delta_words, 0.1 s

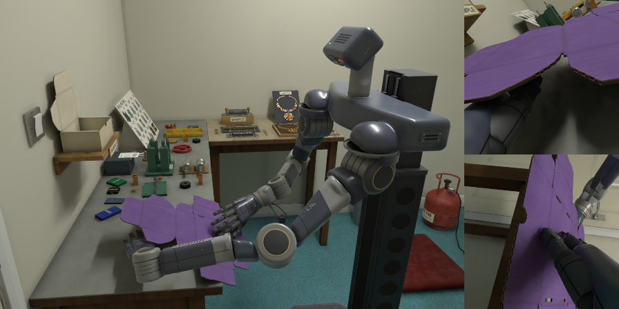R -34 675 1085, -82 54 20, -33 -16 -93, 29, tips 55 104 74, 26 144 97, 5 153 101, -18 145 97, -40 121 87. L -252 684 878, -15 91 39, 33 42 -85, 30, tips 55 -104 74, 27 -144 97, 5 -153 102, -18 -145 98, -39 -120 88. Base. Camera 1466, 0 36 93, 100 0 0

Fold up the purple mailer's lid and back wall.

R down 1 away 1 tipaway 0 open 1t502499500i500500500r500500500l500501498 L right 0 close 1t500501500i500500500m500500500r500500499l499497497 B500500500
